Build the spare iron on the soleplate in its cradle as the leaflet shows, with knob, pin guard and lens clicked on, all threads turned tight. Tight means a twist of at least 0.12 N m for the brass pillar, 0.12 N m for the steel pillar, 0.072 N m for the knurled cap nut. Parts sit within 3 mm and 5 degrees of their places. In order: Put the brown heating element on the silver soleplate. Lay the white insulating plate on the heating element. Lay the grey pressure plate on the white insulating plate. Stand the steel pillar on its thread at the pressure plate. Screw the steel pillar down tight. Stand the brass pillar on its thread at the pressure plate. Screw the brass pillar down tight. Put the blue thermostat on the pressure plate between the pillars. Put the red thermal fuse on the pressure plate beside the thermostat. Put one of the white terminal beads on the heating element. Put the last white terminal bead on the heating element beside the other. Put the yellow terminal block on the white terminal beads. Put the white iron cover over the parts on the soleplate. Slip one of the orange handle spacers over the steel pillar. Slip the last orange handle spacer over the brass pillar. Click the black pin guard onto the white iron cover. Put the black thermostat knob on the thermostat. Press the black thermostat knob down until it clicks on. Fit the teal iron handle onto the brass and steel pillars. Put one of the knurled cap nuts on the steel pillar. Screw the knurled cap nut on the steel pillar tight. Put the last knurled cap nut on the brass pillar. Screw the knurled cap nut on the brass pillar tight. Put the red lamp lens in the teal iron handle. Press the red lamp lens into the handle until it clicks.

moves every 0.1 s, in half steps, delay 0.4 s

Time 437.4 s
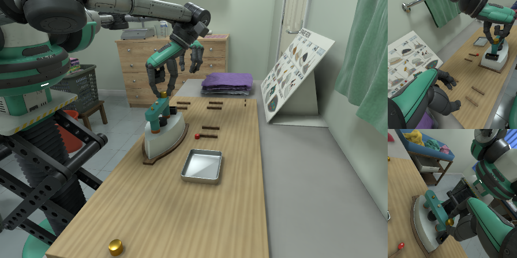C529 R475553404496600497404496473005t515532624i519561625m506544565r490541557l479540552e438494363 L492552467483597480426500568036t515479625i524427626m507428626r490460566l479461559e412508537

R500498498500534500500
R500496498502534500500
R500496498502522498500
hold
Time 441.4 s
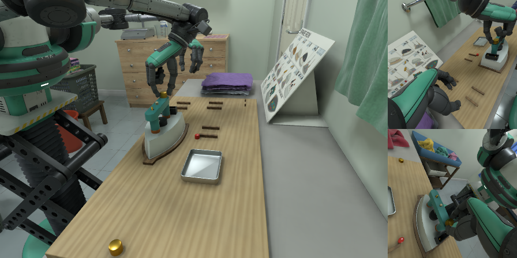C529 R475553403496600497409495458008t515531625i515563626m506544574r490540566l478540559e437491366 L492552467483597480426500568036t515479625i524427626m507428626r490460566l479461559e412508537

R500498500500532500500m500500497l500500498e502522473
R500498500500532500500i503481493m500500497r500500497l500500498
R500498500500532500500
R500496500500532500500m500500497r500501497l500501498
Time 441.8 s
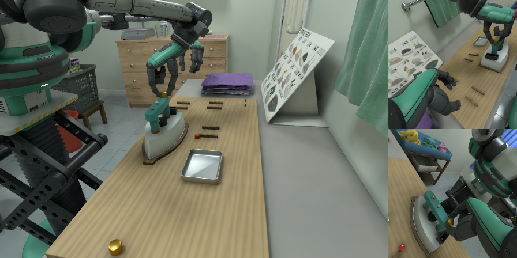C529 R475553403496600497403495477005t514532624i515562625m506544571r490540563l479540556e438495362 L492552467483597480426500568036t515479625i524427626m507428626r490460566l479461559e412508537

R498498500500532500500
R498498500500530500500t505520493m500500497r500501498l500501498
R500496500500518500500
hold
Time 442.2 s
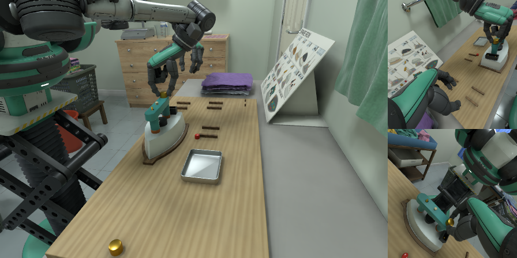C529 R475553403495600498400496501006t514532624i515562625m507544567r490540560l479540554e439498357 L492552467483597480426500568036t515479625i524427626m507428626r490460566l479461559e412508537

Rm500501498r500501499l500501499
hold
hold
Rr499501499
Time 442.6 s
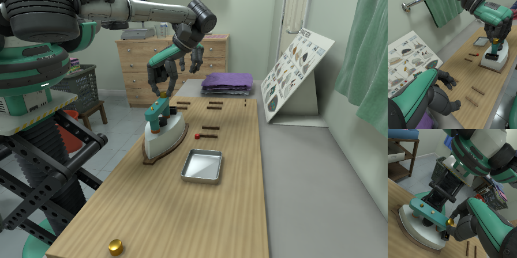C529 R475553403495600499402496520006t513532624i515561625m507544564r490541557l478541552e438498352 L492552467483597480426500568036t515479625i524427626m507428626r490460566l479461559e412508537

hold
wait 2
R498494500t503510497i502490497
Rt500499500i500499500
R500494500i500501500
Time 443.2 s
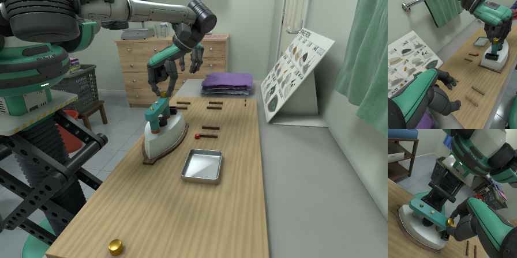C529 R475553403495600499402496520006t514532624i515561625m507545562r490543556l478542551e438498352 L492552467483597480426500568036t515479625i524427626m507428626r490460566l479461559e412508537

Rt500499500i500502500
Rt500499500i500502500
Rt500498500i500502500
Rt501495500i500504500m500499504r500499504l500499503
Rm500498507
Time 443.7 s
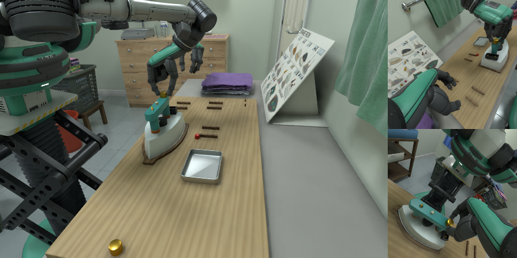C529 R475552403495600499402496520009t514530624i515564625m507545562r490543556l478542551e438497352 L492552467483597480426500568036t515479625i524427626m507428626r490460566l479461559e412508537

Rt501497500m500498508r501497504l501498506
Rm500499507r500499505l501499503
R498500498m500500502r500500504l500500503
R498502498m500500502r500500504l500500502
Rm499500502
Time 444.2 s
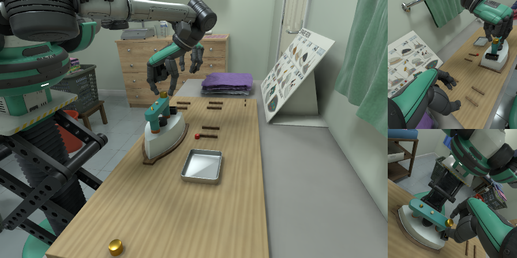C529 R475552403495600499402496520015t514526624i515567625m507544566r490542559l478541553e438497352 L492552467483597480426500568036t515479625i524427626m507428626r490460566l479461559e412508537

Rr500500502
Rm500501502l501500501
Rm500501501r500500501
R500500500500488500500e502510510
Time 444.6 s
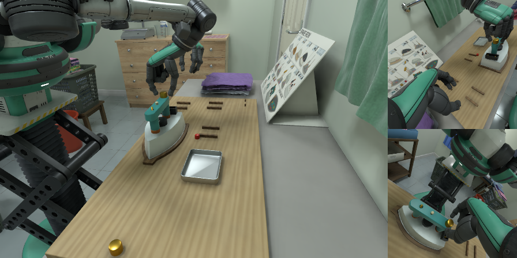C529 R475552403495600499402496520016t515525624i516568625m507543571r490541563l478540557e438497352 L492552467483597480426500568036t515479625i524427626m507428626r490460566l479461559e412508537

R500500500500462500500l500499501e502520526
R498500500500432500500e501496551
R497500503502406500500e495454571
R498498502500416500500e489446560
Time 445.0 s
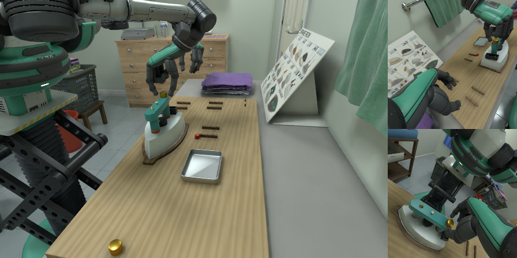C529 R475553403495600499402496519016t515525624i516569625m506543574r490540566l479540559e438497352 L492552467483597480426500568036t515479625i524427626m507428626r490460566l479461559e412508537

R498498500498458500500
R498500498500488500500
hold
hold
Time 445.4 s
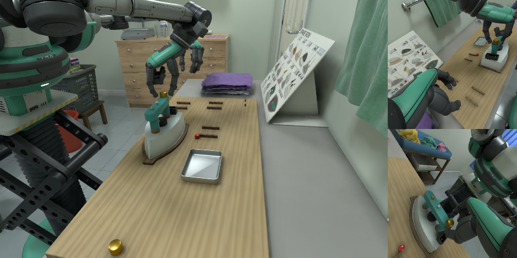C529 R475553403496600498406496467016t515525624i516569625m506543574r490540566l479539559e438495361 L492552467483597481426500568036t515479625i524427626m507428626r490460566l479461559e412508537

R502500502t500504500i499495500
hold
R502500500t500504500i500495500
Rt500504500i500494500
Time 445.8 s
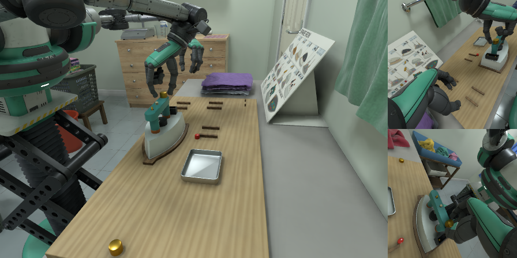C529 R475553403496600497410495456016t515525624i516569625m506543574r490540566l479539560e437492365 L492552467483597481426500568036t515479625i524427626m507428626r490460566l479461559e412508537

Rt500504500i501495500
R500498500500502498500i500499500
R500498500500508498500t501506498i501492497m500500499r500500499
R500500500500516500500t502514495i503484494m500500497r500500497l501500498
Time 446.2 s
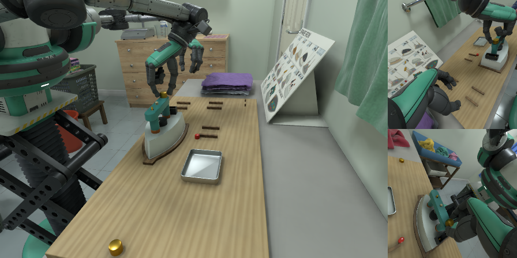C529 R475553403496600497410495457010t515529624i515564626m506543574r490540566l479539560e437492365 L492552467483597480426500568036t515479625i524427626m507428626r490460566l479461559e412508537

R500500500500524500500t502520493i504477491e506516488
R500498500500528500500i504479492m500500497r500500497l501501497
R500498500500530500500i503479492m500500497r500500497l501500497e503518479
R500498498500532500500m500500497r500500497
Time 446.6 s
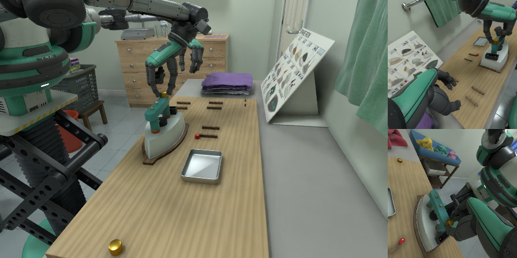C529 R475553403497600497408496460007t515531624i515563626m506544574r490540566l479539559e437492365 L492552467483597480426500568036t515479625i524427626m507428626r490460566l479461559e412508537

R502498498500532500500t503516495i501482494m500500497r500500497l500500498
R500498500500532500500t504510498i501489497m500500497r500500497l500500498
R500498502502532500500t506512497i502487496m500500497l500500498
R500498502502532500500t507514496i502485495m500500497r500501497l500501498
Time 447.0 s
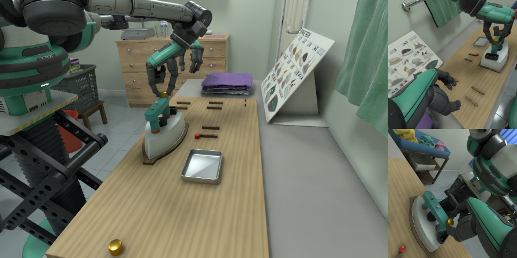C529 R475553403496600497402496480006t513532624i516561625m506544570r490540562l479539556e438495362 L492552467483597480426500568036t515479625i524427626m507428626r490460566l479461559e412508537

R500498500500532500500t507517495i503483494m500500497l500501498
R500498500500530500500t507519494i503481493
R500498500500518500500t507520493i503480492m500501498r499501499l500501499
Rt508520493i503480492
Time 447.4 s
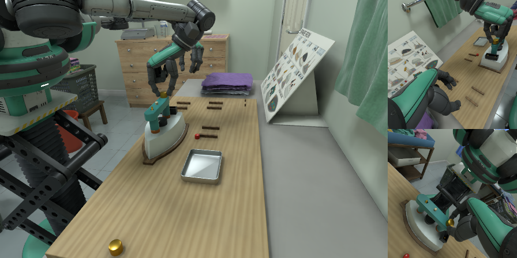C529 R475553403496600498400496501006t512531624i516561626m506544567r490540559l479539554e438496357 L492552467483597480426500568036t515479625i524427626m507428626r490460566l479461559e412508537

R500498500500502500500r499502499l500501499
hold
hold
hold
